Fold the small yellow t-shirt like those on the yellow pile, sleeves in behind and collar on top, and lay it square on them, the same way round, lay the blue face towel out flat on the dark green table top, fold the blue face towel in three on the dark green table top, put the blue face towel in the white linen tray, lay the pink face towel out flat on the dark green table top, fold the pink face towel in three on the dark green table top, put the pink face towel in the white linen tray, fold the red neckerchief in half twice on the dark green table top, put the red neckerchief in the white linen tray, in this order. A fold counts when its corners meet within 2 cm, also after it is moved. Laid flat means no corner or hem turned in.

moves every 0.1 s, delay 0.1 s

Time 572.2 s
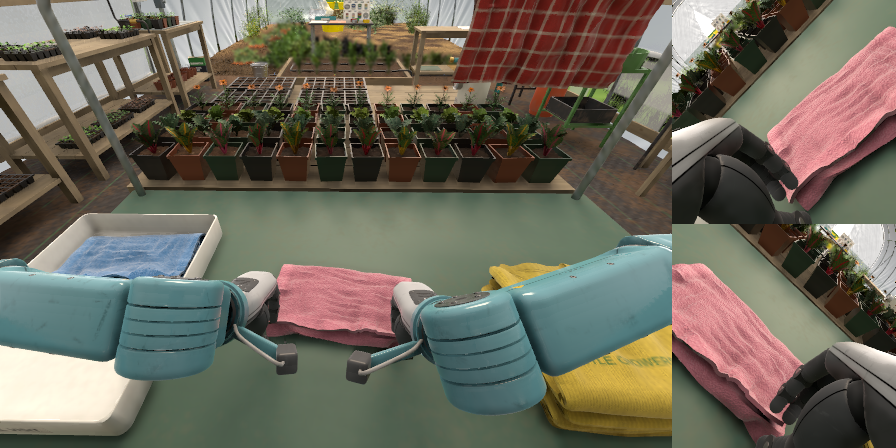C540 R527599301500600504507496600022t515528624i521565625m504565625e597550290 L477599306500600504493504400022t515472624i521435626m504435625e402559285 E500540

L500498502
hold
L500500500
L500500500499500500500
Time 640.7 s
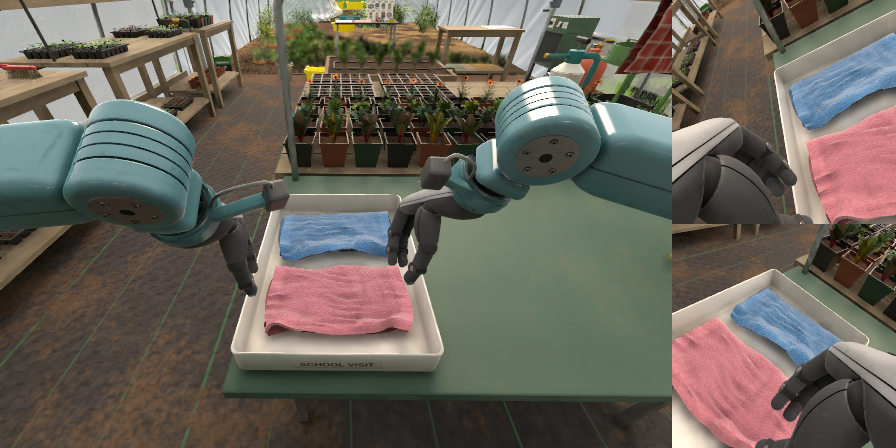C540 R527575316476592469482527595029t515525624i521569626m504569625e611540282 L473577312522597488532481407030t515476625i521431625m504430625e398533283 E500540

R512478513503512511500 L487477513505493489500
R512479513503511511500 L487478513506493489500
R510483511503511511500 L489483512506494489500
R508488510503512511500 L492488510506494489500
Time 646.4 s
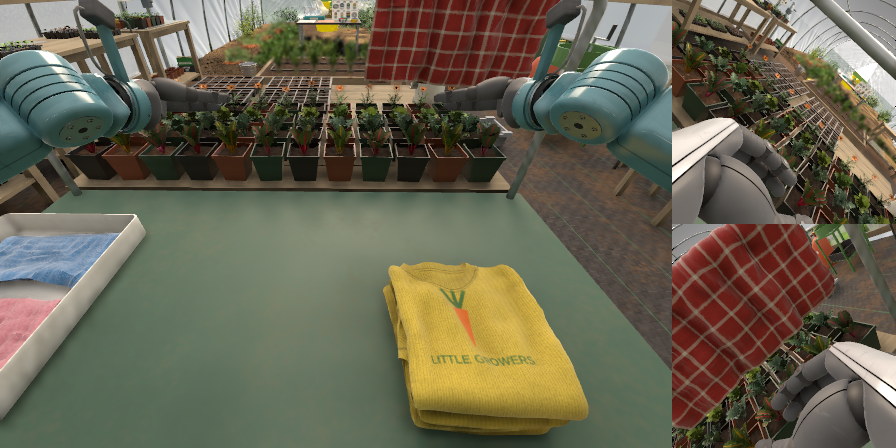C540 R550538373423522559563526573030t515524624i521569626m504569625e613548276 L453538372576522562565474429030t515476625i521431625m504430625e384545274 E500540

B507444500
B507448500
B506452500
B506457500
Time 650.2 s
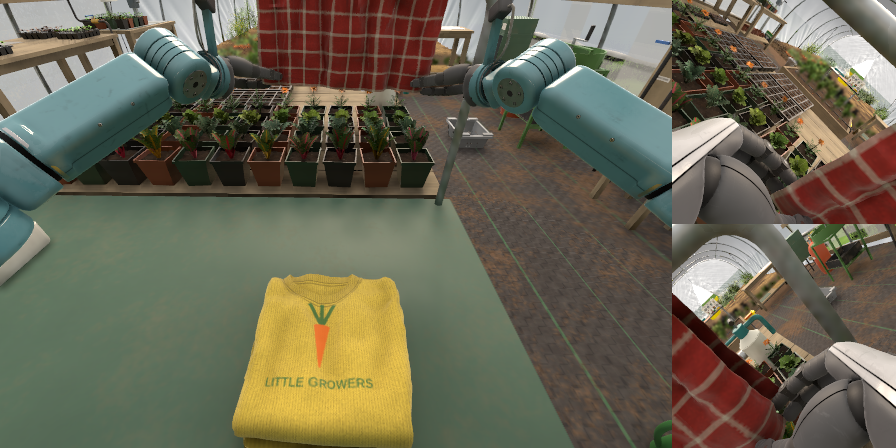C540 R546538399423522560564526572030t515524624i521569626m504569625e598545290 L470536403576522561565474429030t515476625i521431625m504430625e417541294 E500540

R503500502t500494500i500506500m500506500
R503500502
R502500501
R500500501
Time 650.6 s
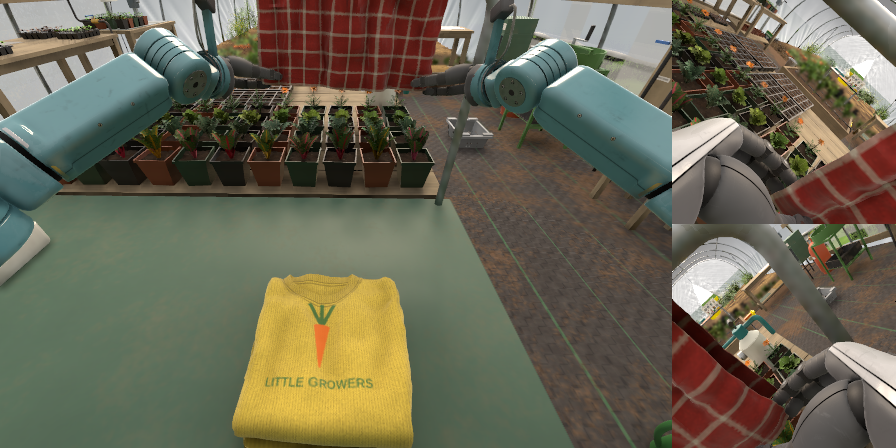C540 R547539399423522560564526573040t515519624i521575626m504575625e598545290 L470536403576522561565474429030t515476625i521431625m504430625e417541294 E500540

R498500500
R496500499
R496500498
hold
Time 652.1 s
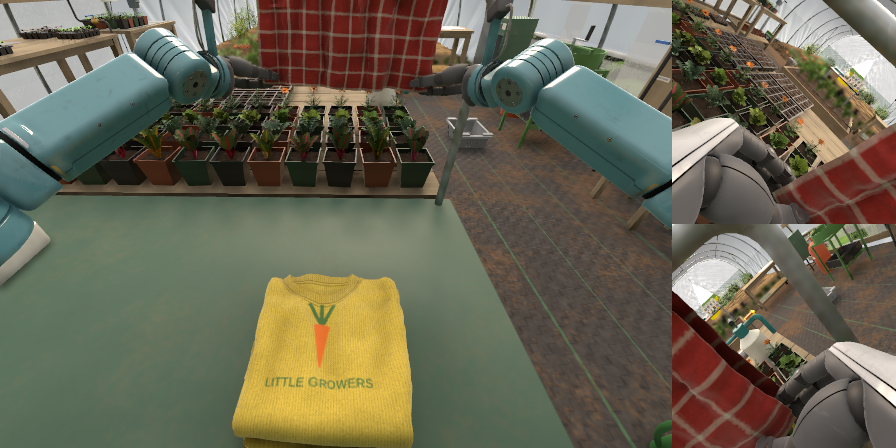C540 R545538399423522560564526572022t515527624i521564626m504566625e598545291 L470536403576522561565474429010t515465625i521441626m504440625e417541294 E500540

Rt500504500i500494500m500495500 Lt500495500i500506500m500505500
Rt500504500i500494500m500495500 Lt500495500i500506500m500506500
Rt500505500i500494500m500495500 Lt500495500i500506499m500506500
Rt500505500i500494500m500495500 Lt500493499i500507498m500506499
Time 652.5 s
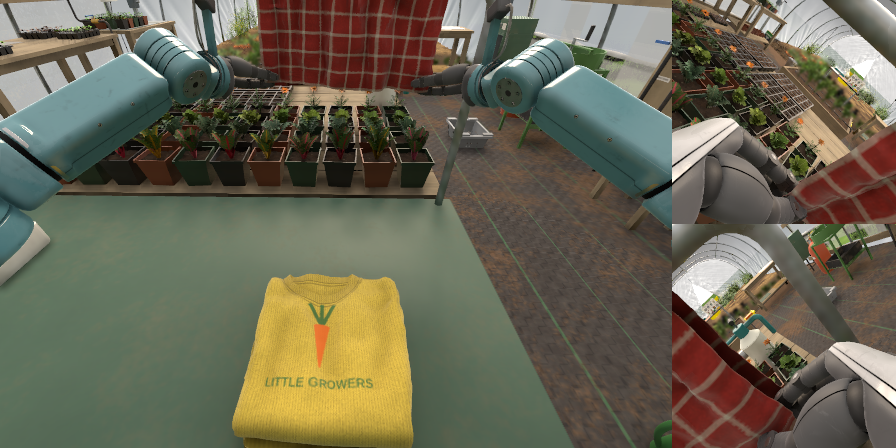C540 R545538399423522560564526572011t515532624i521557626m504560625e598545291 L470536403576522561565474429000t515461625i521447626m504446626e417541294 E500540

Rt500505500i500493499m500495500 Lt500493499m500506499
Rt500505500i500493499m500495500 Lt500491497i499507498m500503498
Rt500505500i500494499m500495500 Lt502478491i498515494m500507496
Rt500505500m500494500 Lt504467484i497523489m501511494
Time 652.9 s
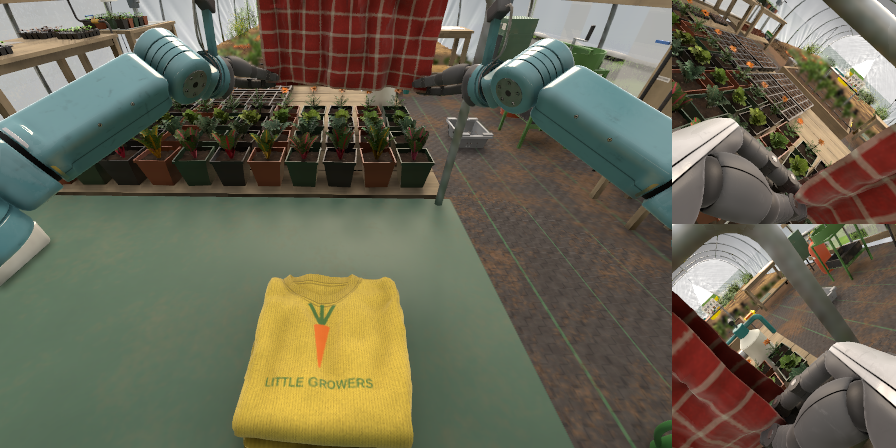C540 R545538399423522560564526572000t515537625i521550626m504553626e598545291 L470536403576522561565474429000t515461626i522447626m504449626e417541294 E500540

Rt500506500m500494500 Lt505464482i496525488m501512494
Rm500499499 Lm501511494
Rt501517494i498490496m501496497 Lt506466483
Rt503529488i497482492m501492495
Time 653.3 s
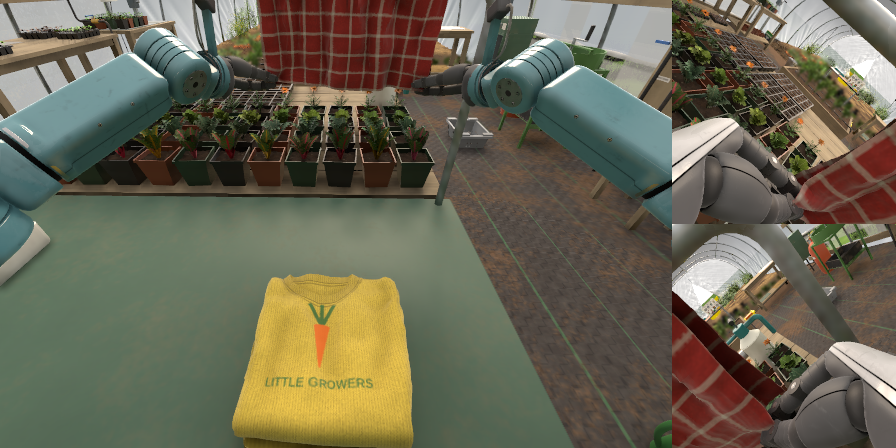C540 R545538399423522560564526572000t515538626i522549625m504549625e598545291 L470536403576522561565474429000t512458625i522449626m502451625e417541294 E500540

Rt505536482i497477488m501489494 Lt507467483i496523488
hold
Lt507467484
hold
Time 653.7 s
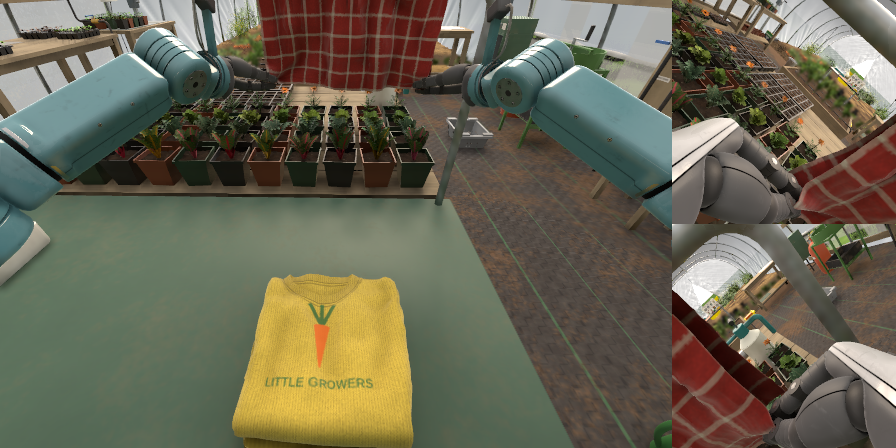C540 R545538399423522560564526572000t514540625i521548625m505548624e598545291 L470536403576522561565474429000t511456624i522452625m502451625e417541294 E500540

Lm503511494
hold
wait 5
R500499492 L500499491
R500497482 L500498480
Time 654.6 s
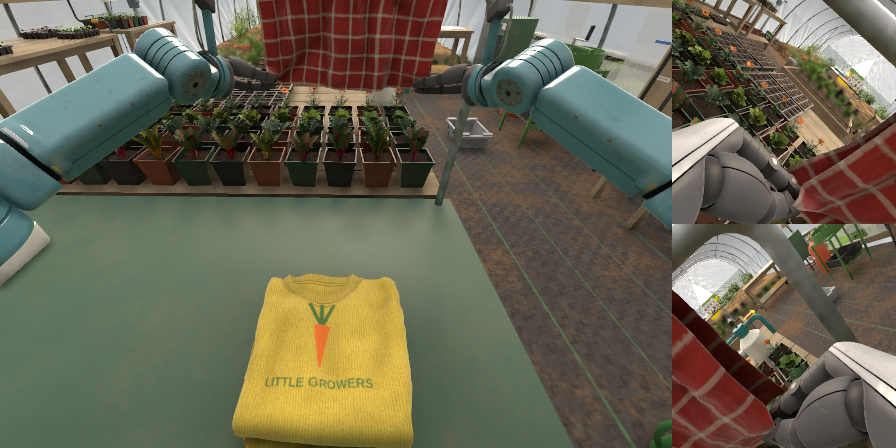C540 R545538399423522560564526572000t514540625i521548625m505548624e598545291 L470536403576522561565474429000t511455624i522453625m502450625e417541294 E500540

R500494472500500501500 L499496469
R500491467e523499486 L499493463500501500500e472500486
R500487465498500500500 L499489462499501500500
R499483466 L498485462
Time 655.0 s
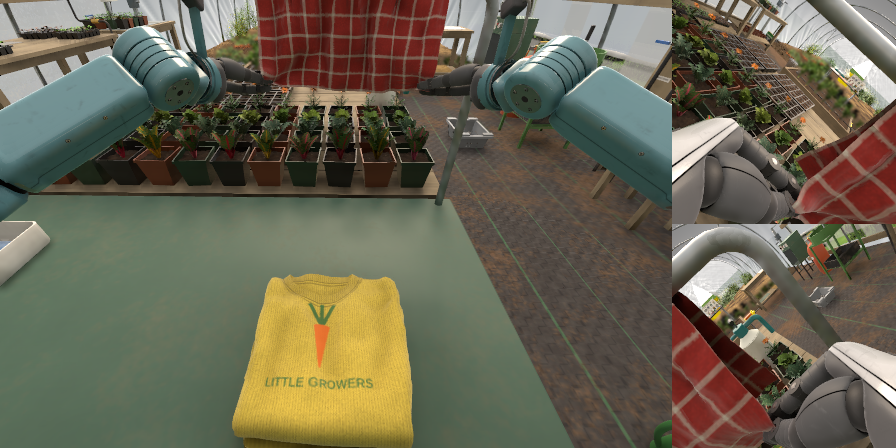C540 R545536388423522560564526572000t514540625i521548625m505548624e605546286 L470535391576522561565474429000t511455624i522453625m502450625e408542290 E500540

R499480467498499500500 L498482463498501500500
R499478467 L498481464
R498478467498499500500e512487490 L498479464498500500500e484487488
R498478467498500500500e510485491 L497480465497500500500e486485488
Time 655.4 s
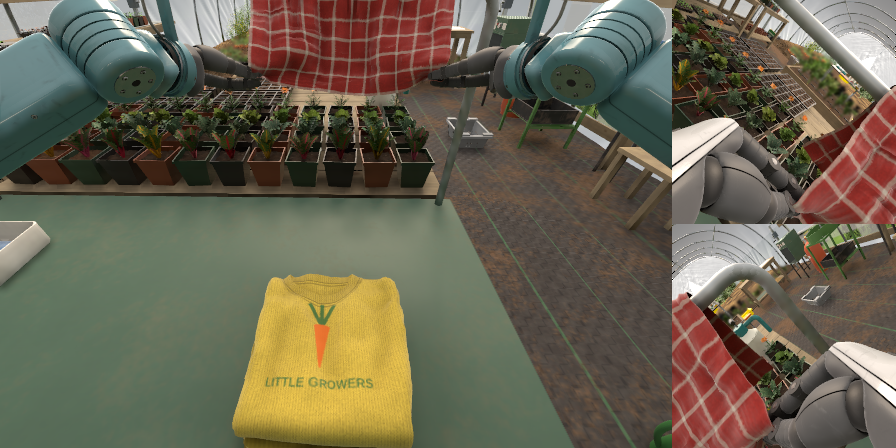C540 R545528374423523559564528572000t514540625i521548625m505548624e612543281 L469528375576523560565472429000t511455624i522453625m502450625e399540285 E500540

R498477468497500500500 L497479465e488486489
R498477468497499500500 L497478466497501500500
R498477469497499500500 L497477467496500500500
R498476468497500500500i497478488 L497476467497500501500
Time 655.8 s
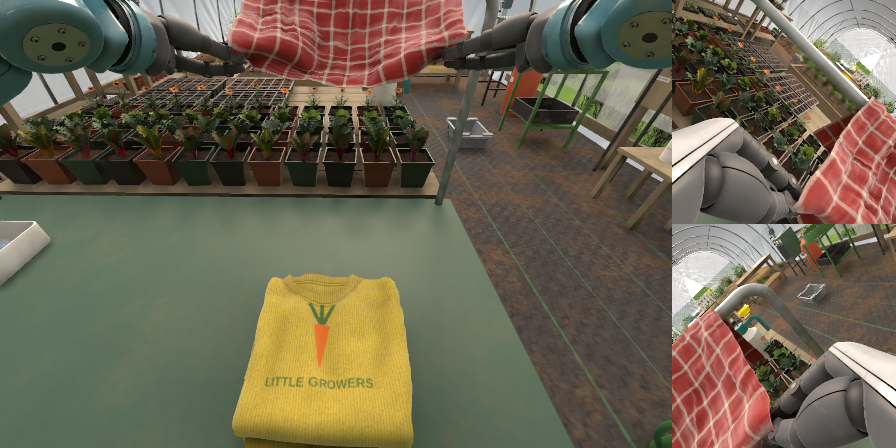C540 R544518360423525559564531571000t514540625i521548625m505548624e616537278 L468519360576525560565470430000t511455624i522453625m502450625e394534280 E500540

R498477468496500500500 L496476467497501501500
R498478468 L496477467497501500500
R497478468497499500500e502481494 L497478466496500500500e495482489
R498479467496500500500 L497479465496500500500
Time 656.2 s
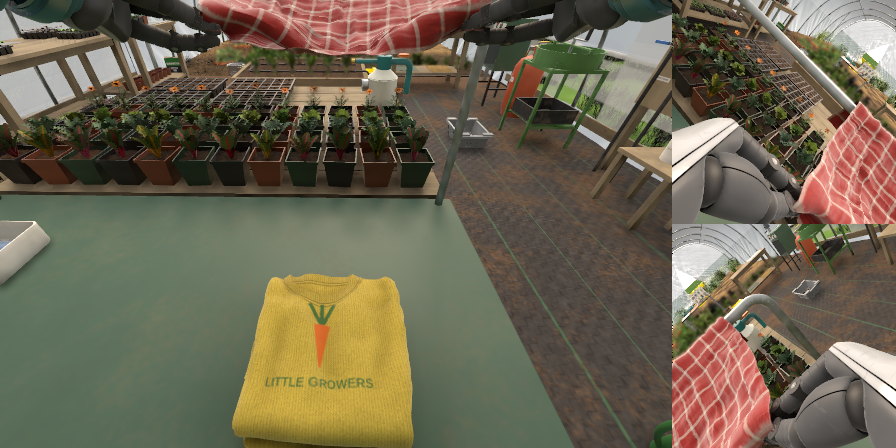C540 R544509346423527558564534569000t514541625i521548625m505547624e617531276 L466509345576528558565467431000t511455624i522453625m502450625e391528276 E500540

R498479465495500500500 L497480465496500500500
R497480465495499499500 L497481465495500500500
R497481465494499499500 L497481465494500500500
R497482465494500500500 L497481465495501500500
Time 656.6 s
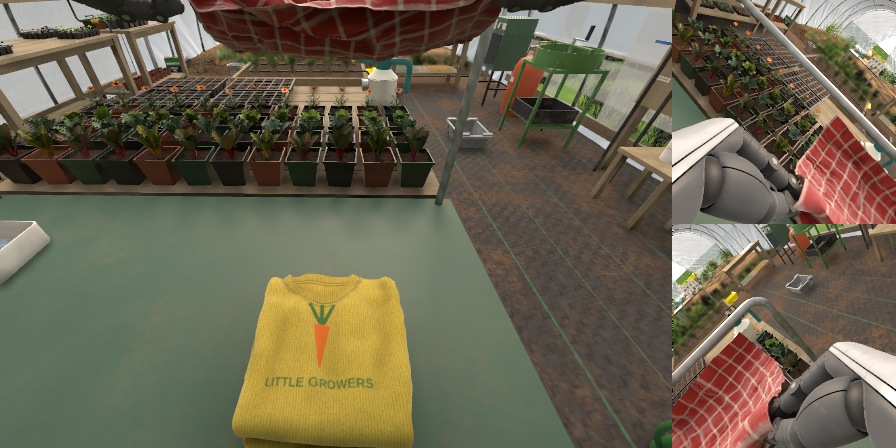C540 R543500331423531555564538567000t514541625i521548625m505547624e616523273 L465500330576531557565462434000t511455624i522453625m502450625e390521272 E500540

R497483466495500500500 L497483466495501500500
R497485469496500500500e497481493 L498486469495500500500
R498489476496500500500e500482490 L499489476496500501500
R499493483e501485489 L499493484497500501500
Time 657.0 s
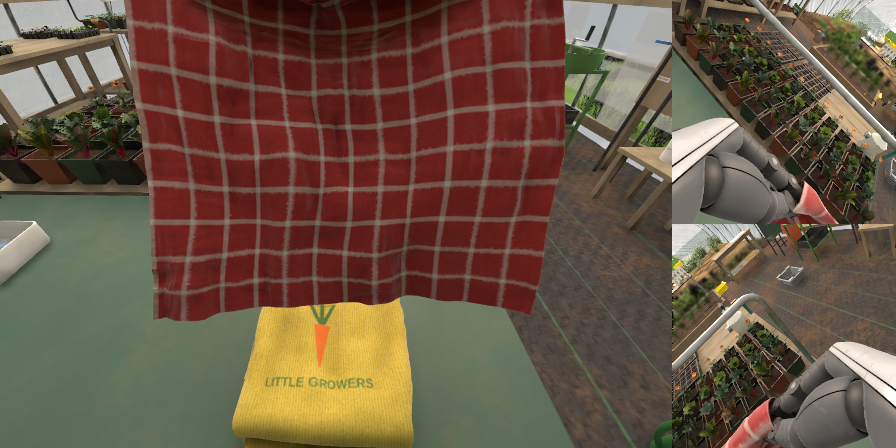C540 R541493316423535553564543564000t514541625i521548625m505547624e615514271 L464493315576535554565457437000t511455624i522453625m502450625e391514269 E500540

R500497491e501492493 L499496492
R500499498499499500500e501498497
hold
hold
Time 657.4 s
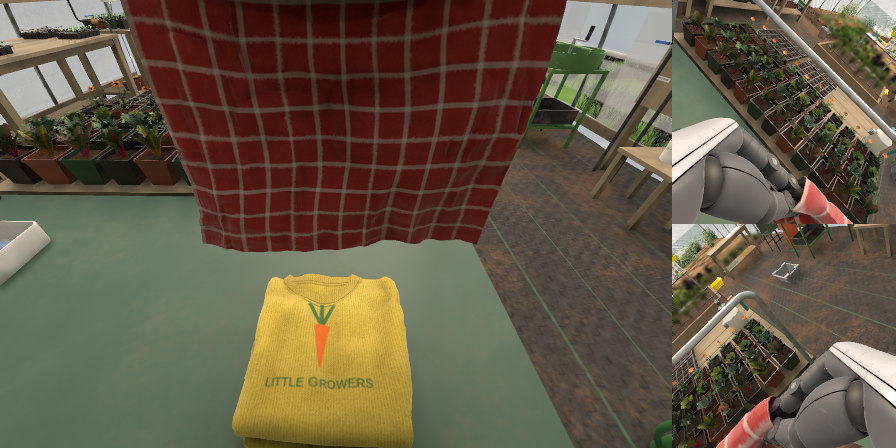C540 R541491311423537552564544563000t514541625i521548625m505547624e615510268 L463491311576537553565456438000t511455624i522453625m502450625e391512269 E500540

hold
hold
hold
hold
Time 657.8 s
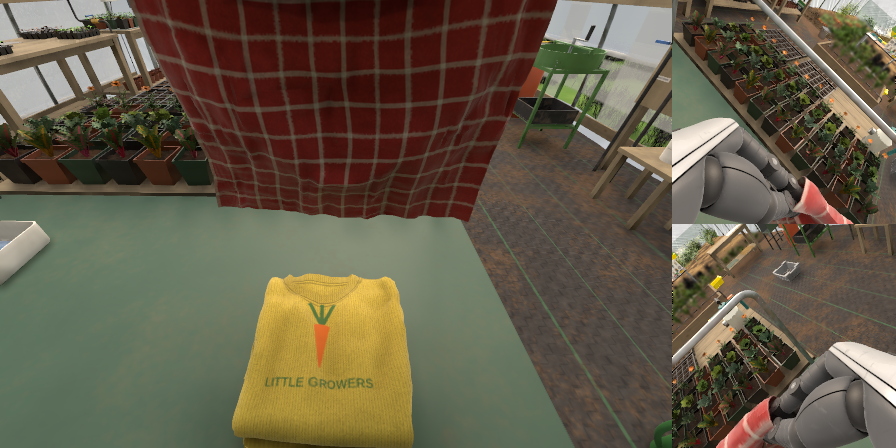C540 R541491311423537552563544563000t514541625i521548625m505547624e615510268 L463491311576537553565456438000t511455624i522453625m502450625e391511269 E500540

hold
hold
hold
hold
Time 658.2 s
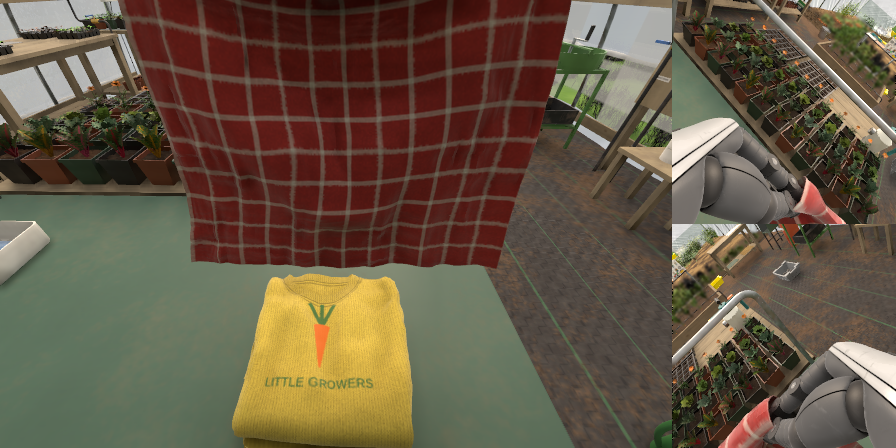C540 R541491312423537552563544563000t514541625i521548625m505547624e615510268 L463491311576537553565456438000t511455624i522453625m502450625e391512269 E500540

hold
hold
hold
hold
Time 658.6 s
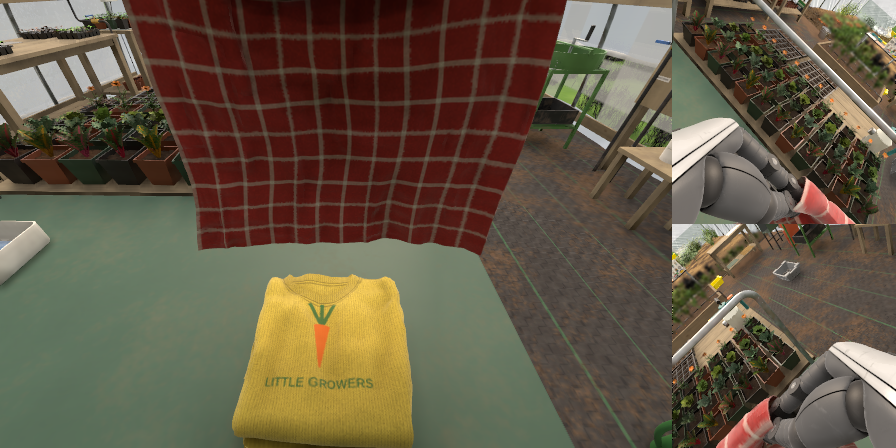C540 R541491312423537552563544563000t514541625i521548625m505547624e615510268 L463491311576537553565456438000t511455624i522453625m502450625e391512269 E500540

B499502500
B497508500
B494516500
B491525501
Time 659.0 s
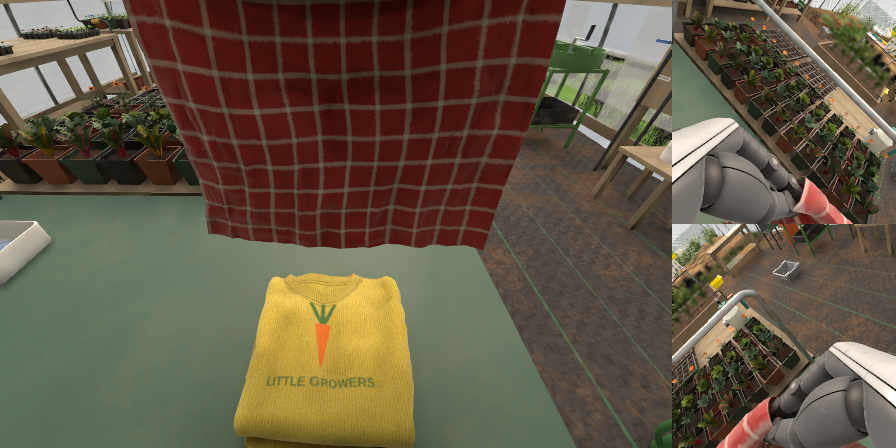C540 R541491312423537552563545563000t514541625i521548625m505547624e615510268 L463491311576537553565456438000t511455624i522453625m502450625e391512268 E500540

B487534501
B484541500
B482548500
B480553501
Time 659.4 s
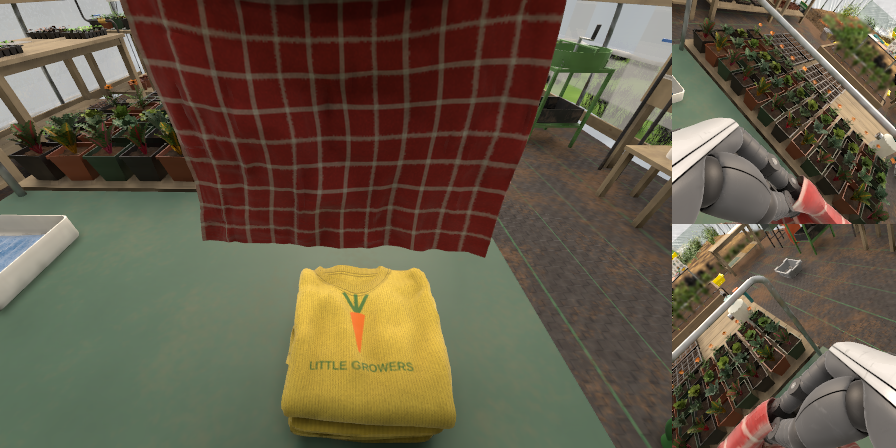C540 R541491312423537552563545563000t514541625i521548625m505547624e615510268 L463491311576537553565456438000t511455624i522453625m502450625e391511268 E500540

B478557501
B477560501
B477562501
B476562501
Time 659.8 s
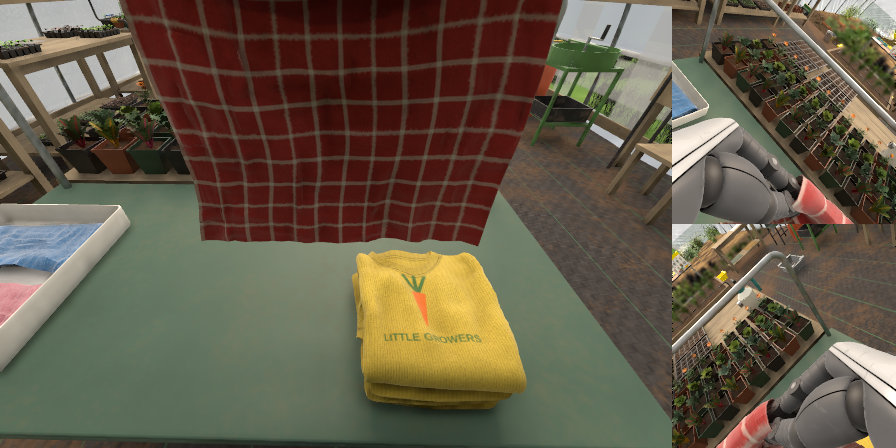C540 R541491312423537552563544563000t514541625i521548625m505547624e615511268 L463491311576537553565456438000t511455624i522453625m502450625e391512269 E500540

B476562501
B477560500
B479556500
B481551501
